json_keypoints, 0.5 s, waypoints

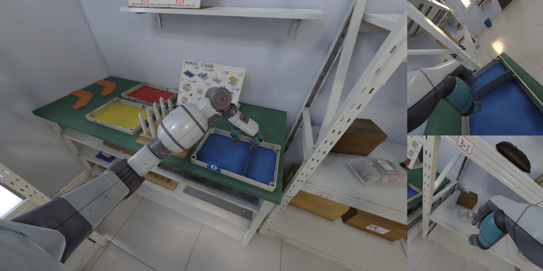R 590 -513 367, 1 1 -100, 100 0 1, 28, tips 21 34 153, 30 82 155, 6 82 155. L 740 54 95, 18 -7 -98, -6 99 -8, 40, tips 21 -28 153, 34 -88 154, 9 -88 154. Base. Head 23 42. Camera 208 31 595, 69 29 -67, 39 -92 0
{"right": {"points": [587.8, -514.2, 486.9, 565.7, -513.3, 366.6, 613.4, -513.4, 367.3], "thumb": [21.1, 34.1, 153.1], "index": [29.7, 82.3, 154.8], "middle": [5.9, 81.9, 154.5]}, "left": {"points": [717.7, 62.5, 213.2, 737.8, 84.2, 93.1, 741.7, 24.6, 97.9], "thumb": [21.1, -27.8, 152.8], "index": [33.9, -88.2, 154.4], "middle": [9.1, -88.2, 154.1]}, "base": [0.0, 0.0, 0.000], "head": [0.396, 0.734]}

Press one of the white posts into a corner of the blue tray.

{"right": {"points": [587.6, -513.0, 487.4, 565.2, -512.3, 367.1, 613.4, -512.4, 367.8], "thumb": [21.1, 33.7, 153.1], "index": [29.7, 82.5, 154.8], "middle": [5.9, 81.3, 153.8]}, "left": {"points": [705.9, 256.9, 255.3, 708.2, 281.9, 134.1, 729.8, 225.8, 138.0], "thumb": [21.0, -28.0, 152.8]}, "base": [0.0, 0.2, 0.000], "head": [0.398, 0.734]}
